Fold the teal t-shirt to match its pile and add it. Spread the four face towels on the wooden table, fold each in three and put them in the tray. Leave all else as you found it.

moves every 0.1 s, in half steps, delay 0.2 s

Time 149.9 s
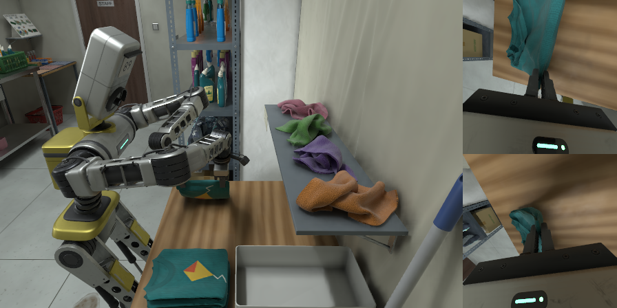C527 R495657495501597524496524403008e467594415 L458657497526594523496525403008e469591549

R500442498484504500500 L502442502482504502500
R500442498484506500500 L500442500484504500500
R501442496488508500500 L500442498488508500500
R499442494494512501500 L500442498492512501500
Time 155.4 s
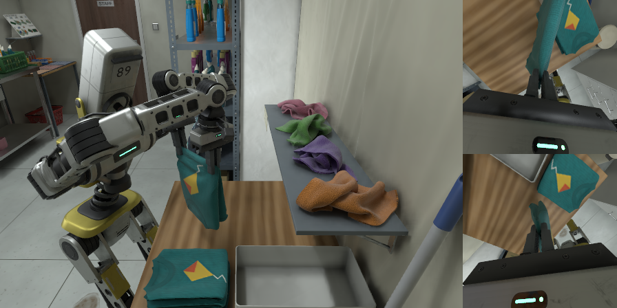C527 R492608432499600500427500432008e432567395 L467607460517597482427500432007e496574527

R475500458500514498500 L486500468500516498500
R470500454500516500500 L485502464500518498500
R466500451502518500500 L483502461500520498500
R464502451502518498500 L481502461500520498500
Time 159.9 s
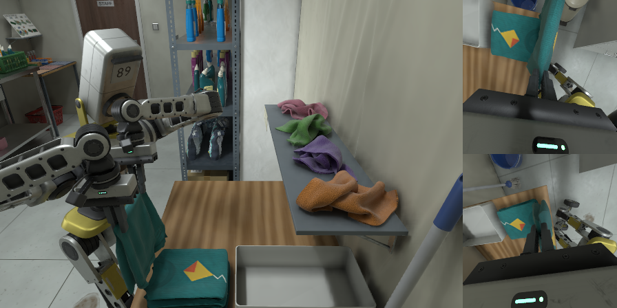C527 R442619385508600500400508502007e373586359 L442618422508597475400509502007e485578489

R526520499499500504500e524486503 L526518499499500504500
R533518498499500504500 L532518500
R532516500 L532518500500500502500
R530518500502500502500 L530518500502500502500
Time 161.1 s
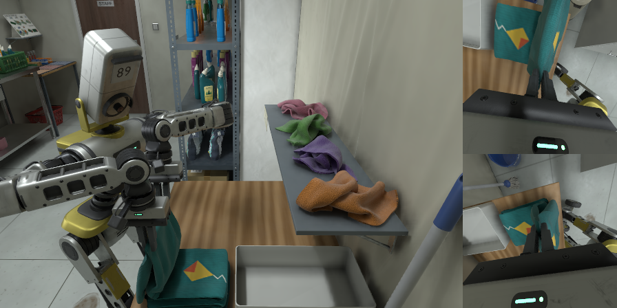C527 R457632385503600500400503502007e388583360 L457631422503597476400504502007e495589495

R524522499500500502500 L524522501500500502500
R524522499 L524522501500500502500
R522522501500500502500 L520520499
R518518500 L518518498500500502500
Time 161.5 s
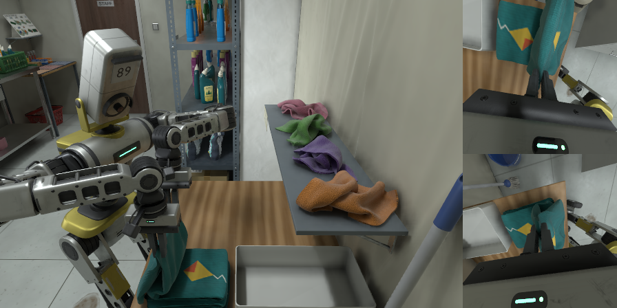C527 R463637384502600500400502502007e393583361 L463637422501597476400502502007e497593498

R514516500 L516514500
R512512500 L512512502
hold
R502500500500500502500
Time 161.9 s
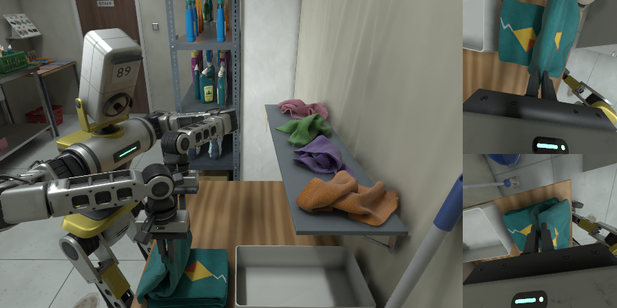C527 R467641385501600500400501502007e398584361 L468641422500597476400501502007e498596500

hold
R500500500
L500500500
L502500500
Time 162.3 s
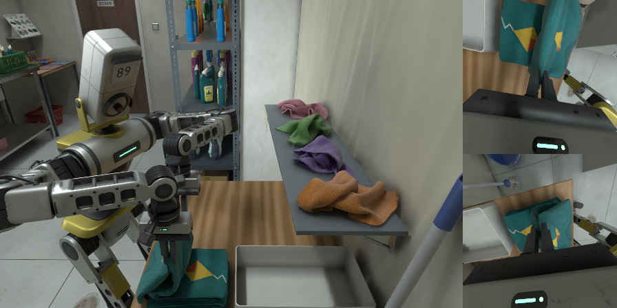C527 R468642385500600500400500502007e399584362 L468641422500597475400501502007e499596500

R504502499 L506502499502502502500
R512502500500500502500 L512502500
R518504500 L518504500499500504500
R522506501501502504500e527492512 L522506501499500504500
R526508499501502504500 L524508499499500506500
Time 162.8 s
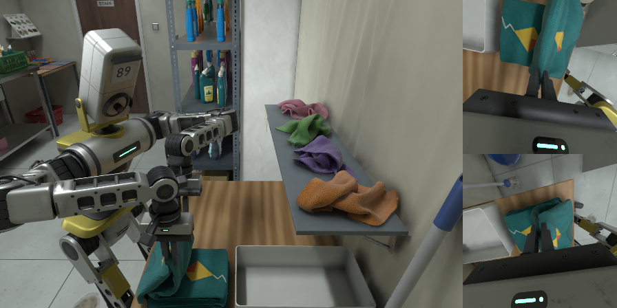C527 R469642384499600500400499502007e401584362 L469642421499597476400500503007e499597500

R528510500499500504500 L526510499
R526512499499500506500 L528512500501502504500
R526512499499500506500 L528512500501502506500
R526512499499500504500 L526512499499500506500
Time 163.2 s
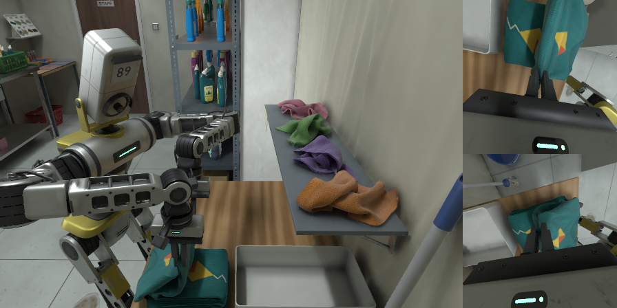C527 R474644384496600500400496502007e407583364 L475643421496597476400496502007e500599502

R526512499499500504500 L526512499499500504500
R524514499499500504500 L524514499499500504500
R524516499501500506500 L524516499499500506500
R524516499501500506500 L524516501501500506500
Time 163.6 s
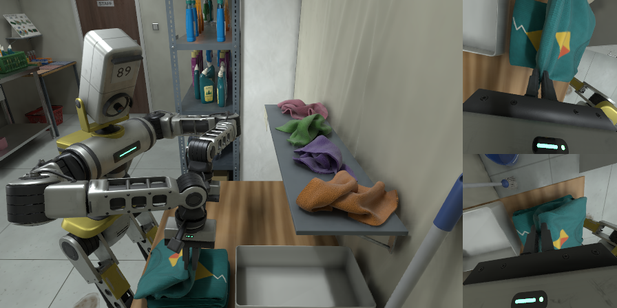C527 R480647384492600500400492502007e414585367 L481646421492597476400493502007e501602504

R524516499499500506500 L524516501501500506500
R522518499499500506500 L522518499499502506500
R520520499499500506500 L522520499499500506500
R520520501499500504500 L520518501499500506500
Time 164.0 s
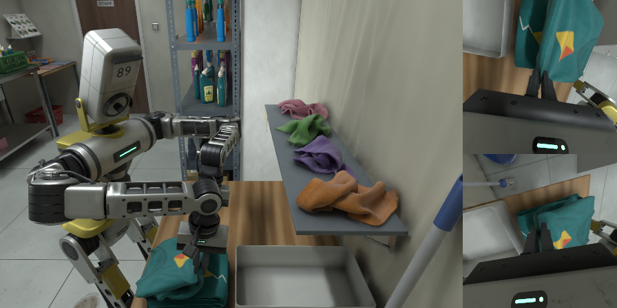C527 R485650384488599500401488502007e421587371 L486649421488596476401488502007e502605505

R518518500499500504500 L516518500
R514514500 L512514500499500504500
R508510499500500502500 L508510499
R504504499500502502500 L506506501
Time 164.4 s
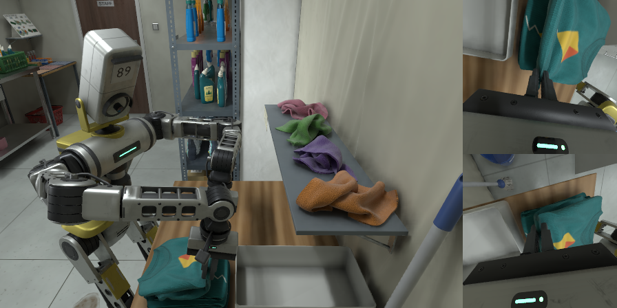C527 R489654384484599500401484502007e427590374 L490654421484596476401484502007e502609506

R502502500 L502502500
hold
hold
hold
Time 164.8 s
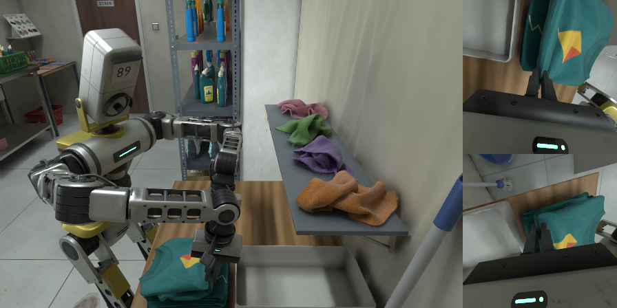C527 R491656384483598500402483502007e429591375 L492655421483596476401483502007e503610506

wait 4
R502502498500500502500 L502502498501502504500
R504504497499500504500 L506506497501502506500
R508508497501500508500 L508510497499500508500
R511510495501500510500 L508510497499500508500
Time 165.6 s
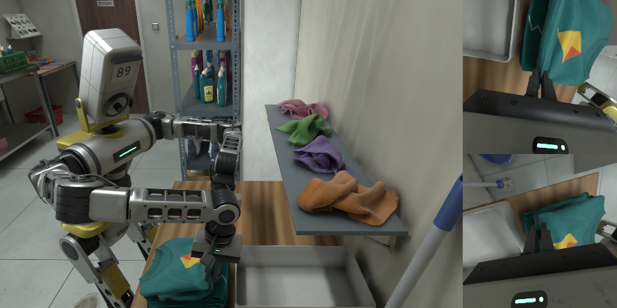C527 R491656384482598500402482502007e430591375 L492655421482596476402482502007e502610506

R511514495501500510500 L511512495501500510500
R510516497501500510500 L511514495500500512500
R510516497499500510500 L510516497500500512500
R510516499499500510500 L510516499499500510500
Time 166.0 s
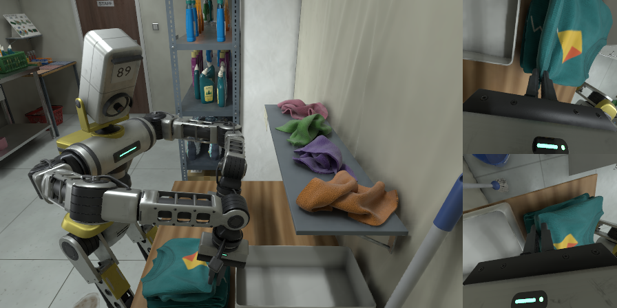C527 R493658383476597501403476502007e435594379 L494657420477594476403476502007e502612505

R508514499499500508500 L508516499499500508500
R506514499499500508500 L506514501501500508500
R504512499499500506500 L504512501
R504510501499500504500 L504510501499500504500
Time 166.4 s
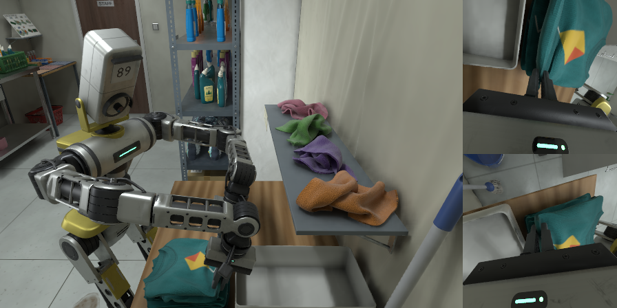C527 R495661383469595501405469502007e440599385 L496661420469592476405469502007e502616504

R502506500500500502500
L500502500
hold
hold
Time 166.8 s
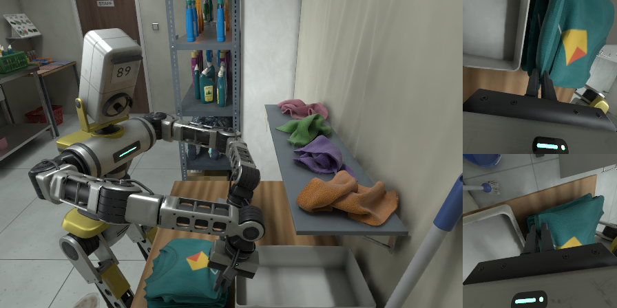C527 R496664383466594501406466502007e443602388 L496663420467591476406466502007e501617503

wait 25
R498504500 L500506500
R498508500500500500515 L498510500500500500515
hold
R500504500
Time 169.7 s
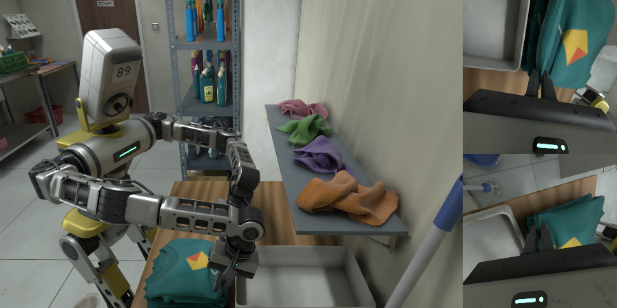C527 R495664383466594500406466502007e443602388 L496663420467591476406466502007e501617503

hold
L500500500
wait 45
R500498500
R502494500500500498500 L504494501500500498500
R506488501501500494500 L506488501501500494500
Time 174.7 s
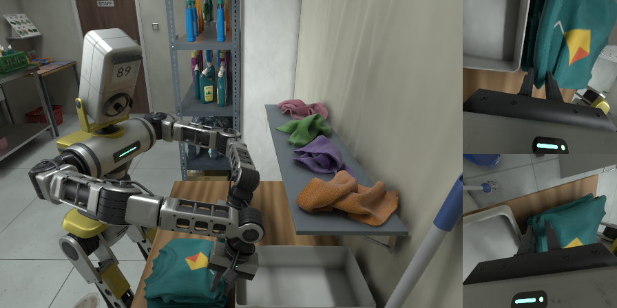C527 R495665383466594500406466502022e443602388 L496664420467591476406466502022e501618504

R510484499501500490500 L508484499501500490500
R510484499499500490500 L510484499499500490500
R512486500500500488500 L512486500500500488500
R516488500500500486500 L516486500500500486500
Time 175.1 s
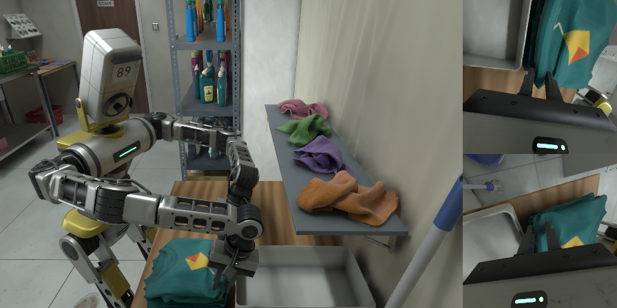C527 R497662383470595501405470502022e442600387 L497662420470593477405470502022e501616503

R514488500500500484500 L514488500500500484500
R510488499500500484500 L512488500500500484500
R508486499500500486500 L508488499500500486500
R506488499500500486500 L506486501500500486500
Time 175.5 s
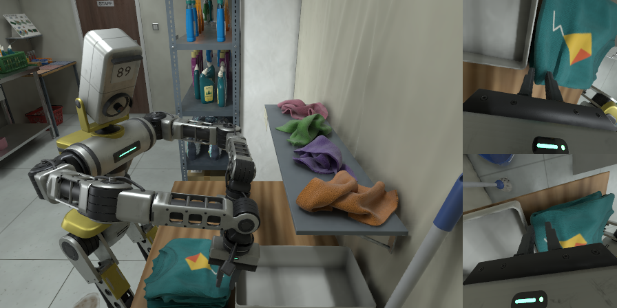C527 R500660383480598500402480502022e439597384 L500659419480595476402480502022e502612504

R506486499500500486500 L506486501500500486500
R504484501500500486500 L506484501500500486500
R502480500500500486500 L502482500500500486500
R498476500500500488504 L498476500500500488504
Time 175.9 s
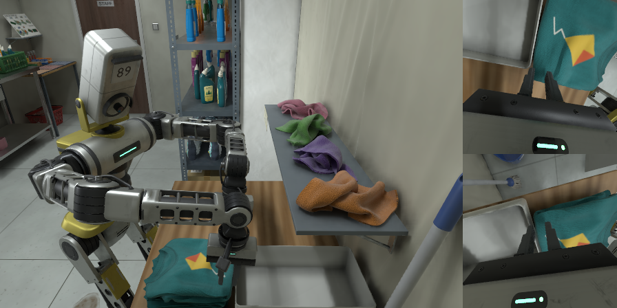C527 R501657382491600500400491502022e435594379 L502656419491597476400491502022e502609504

R488472500499500490500 L488472500499500490500
R480468501501500490500 L480466501499500490506
R474464501501500490500 L472464500501500490500
R470462500499500492504 L468462500501500492508
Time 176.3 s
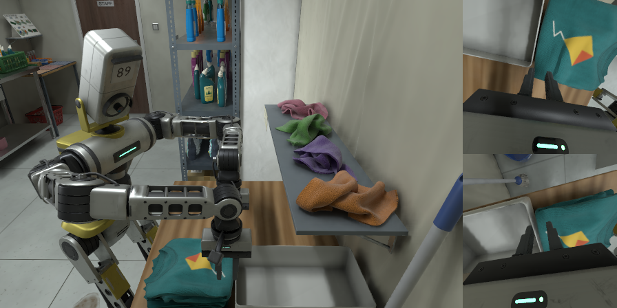C527 R500652383500600500400500502026e429590375 L501651419500597476400500502022e502605505

R468464500499500492500e456472480 L468464500499500492500
R468466500501500494500 L470466500499500494500
R468468500 L468468500
R470470500 L468472500
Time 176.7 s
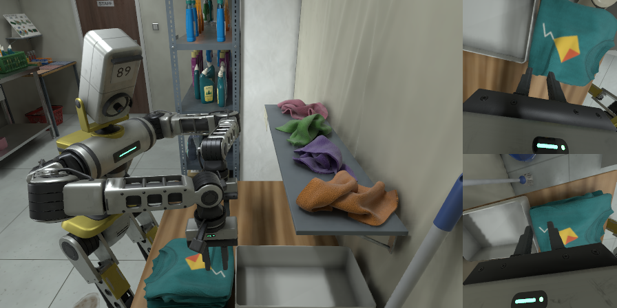C527 R494644383507600499400507502030e419585370 L495643420507597476400507502030e501599504

R471474502500500500500 L469474502
R473478503 L474478501
R478484499 L478482499
R484488500 L484488500
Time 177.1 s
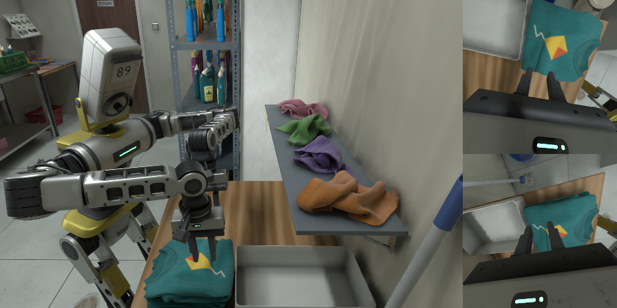C527 R488637383509600500400509502030e412581368 L488637420508597475400508502030e500595503

R490494501 L492494501
hold
L500500500
hold
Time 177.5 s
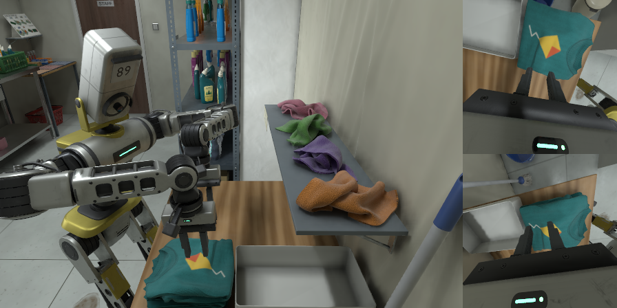C527 R484635383509600500400509502030e409580366 L484634420508597475400508502030e499593502

R500498500
R500490500e500488502 L500490500e498484500
R500474500e500472502 L500474500e498468500
R500458500e500462500 L500458500500500498500e498458500
R500450500e500456500 L500450500e498454498
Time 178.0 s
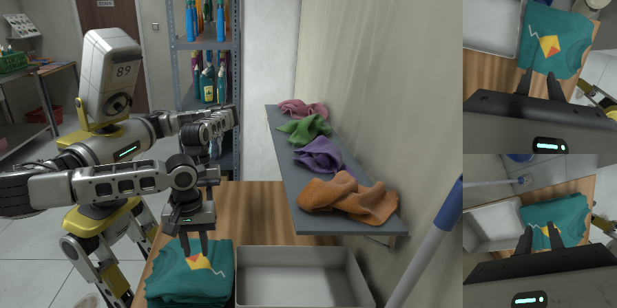C527 R484634383508600500400508502030e409580367 L484634420508597476400508502030e499592502

R500452500e500456500 L500450500e500454500
R500454500e500456500 L500454500e500456500
R500460500e500458500 L500460500e500458500
R500470500e500460498 L500470500e502464500
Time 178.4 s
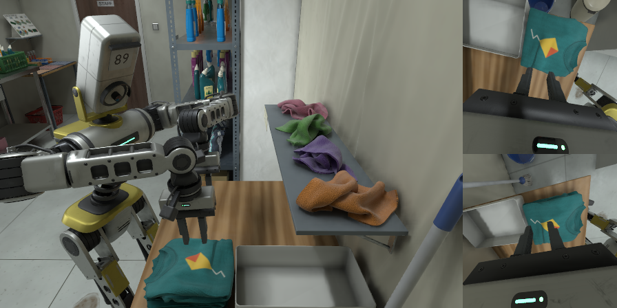C527 R484623383509600500400509502030e409570367 L484623420508597476400509502030e498582502

R500486500e500476498 L500486500e502480500
hold
hold
hold
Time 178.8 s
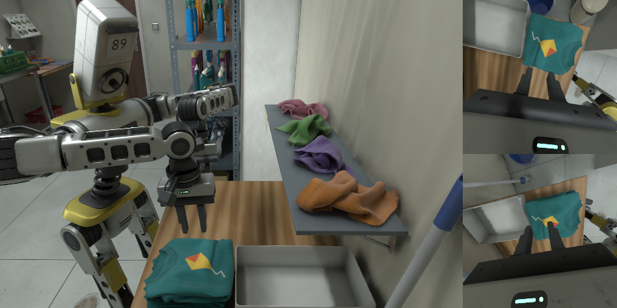C527 R484617383509600500400509502030e409562367 L484616420508597476400509502030e499575502

hold
R499486504498496500500 L510490517500496502500
R499474508494490499504 L522480535500492502503
R496462512492486501500 L531470553498486502500
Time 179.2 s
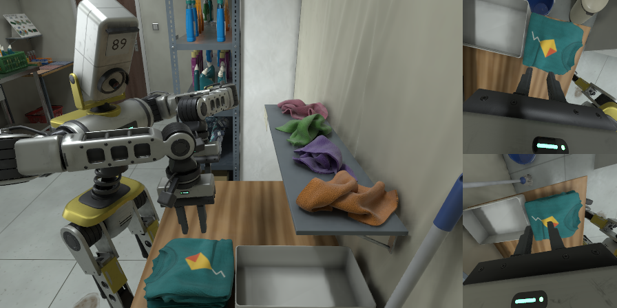C527 R484617383509600500400509502030e409563367 L484617420508597476400509502030e499575502

R494454513490482501508 L538466563498482502503
R494448511490480501500 L543462574500480502500
R494446511488478502503 L546458579499478504503
R497444510486476502500 L546458577499478504500
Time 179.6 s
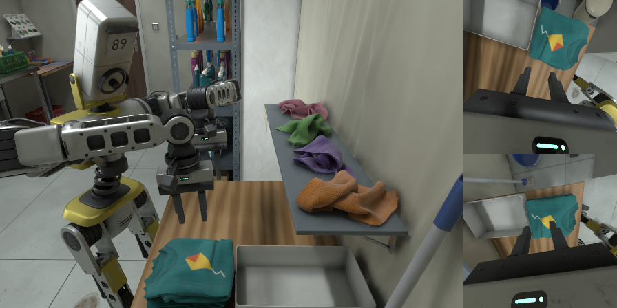C527 R483610385509599495401508492038e409559368 L491611430509596475401508492036e502573513

R497446508486476500504 L547458573499478504503
R497450504488476500500 L544460566499478504500
R498454502488476500503 L543460558500476502503
R498458502488476502500 L540462552500476502500
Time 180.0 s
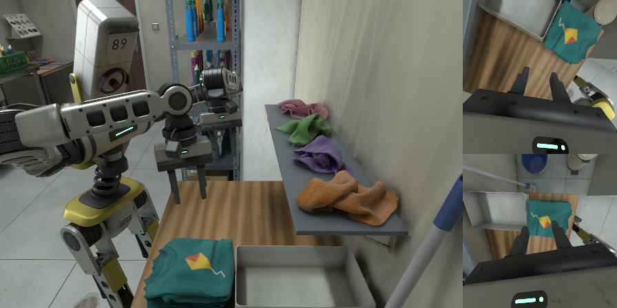C527 R482598387509599487404506474045e409554372 L501602447511597476403505476042e503571528

R500460500488476500500 L538462545499478504503
R502462498488478498500 L536464535497478504500
R503466496489478494500 L533464525498476502500
R503468492489476492500 L530464514498476500500
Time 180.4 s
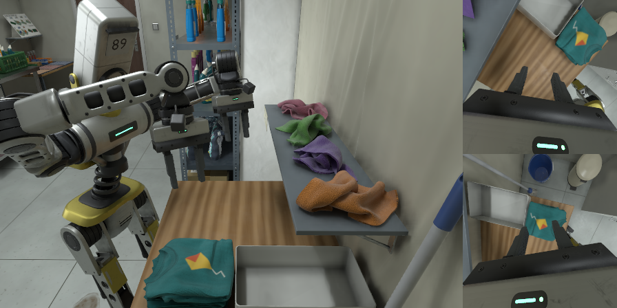C527 R482588387512597480410502456048e409550374 L510593458512597477409502459048e502569537

R504468488489476491503 L529466506496476499500
R506470487491478491500e480492499 L529468498493476495500
R506470485491478491500 L529468496491476489503e490476501
R506472483491476491500 L529466496490476487500e489476505
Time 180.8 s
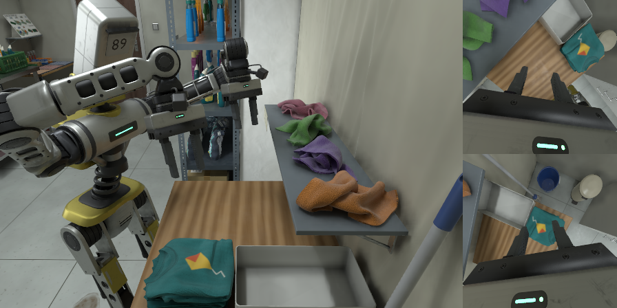C527 R482581386521594474419502441051e406549374 L517586462516596477417500444048e500566538

R507472481489476489500 L527466495490476487500e494484501
R509476477489478489500 L527470495490476487500
R510476473491478491500 L527470495488474486500
R508478469491476491500 L527470495488474486500
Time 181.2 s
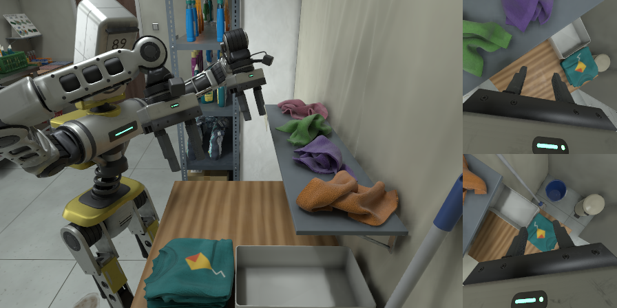C527 R484575382532591472431503428051e402548373 L523578461528592474429502430051e499562538

R508480469491476491500 L525472497489476489500
R508484471491480491500 L521476497491478489500
R510488473493482491500 L518478498491480489500
R507492477493484493500 L514482498493484491500
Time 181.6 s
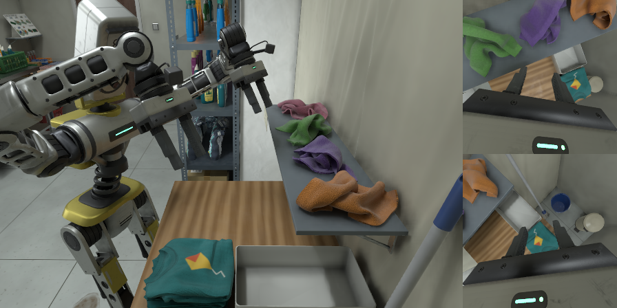C527 R486570376543586473445502417051e398550370 L528572460542587473444501417051e497560538

R505494480495488495500 L510486499495488493500
R503496490 L506492499
L502498500498498498500
hold
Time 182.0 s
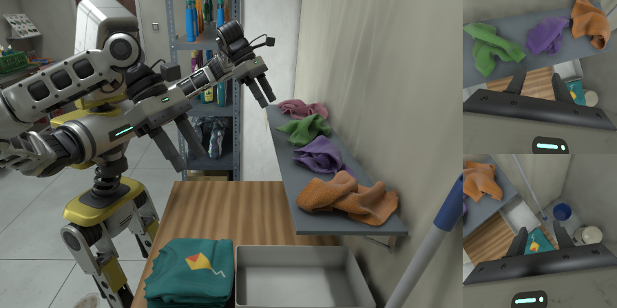C527 R487568371551582474455500411051e396552368 L532568460550582474455500411051e497558537

R500500500
B500500501
B500500508
B500500522
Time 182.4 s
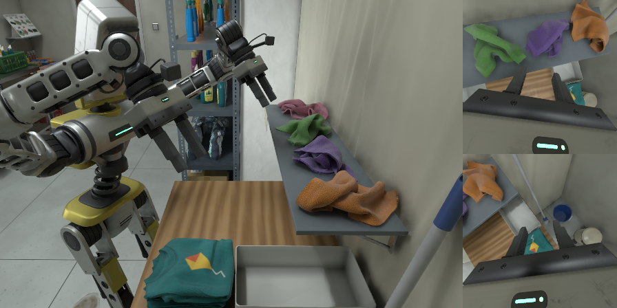C527 R487568370551582474456500410051e396553368 L532568460552582474456500410051e497558537

R502500502 L502500502 B500500538
L501500504 B500500552
L501500504 B500500562
R502500502 B500500568
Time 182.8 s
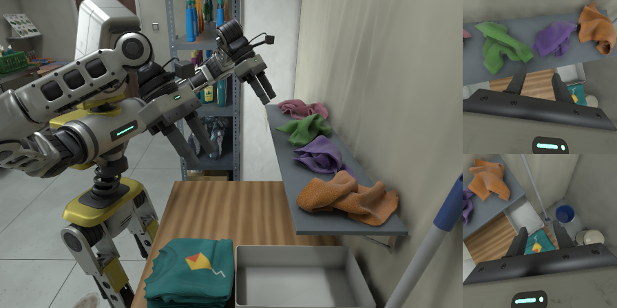C527 R494568376553582478461500408051e403553368 L533568468553582478461500408051e493558543

L500500502 B500500570
B500500568
B500500563
B500500553
